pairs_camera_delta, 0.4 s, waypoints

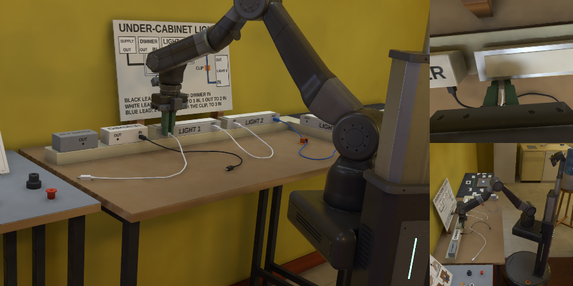R -148 -36 1758, -8 96 25, 73 -11 67, 11. Base. Camera 487, 8 -96 -25

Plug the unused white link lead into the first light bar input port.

position x=+1 y=+0 z=-1 rotation rx=+0.0 ry=+0.0 rz=+0.1 grip=+18 | base forward=+0 left=+0 turn_left=+0.0
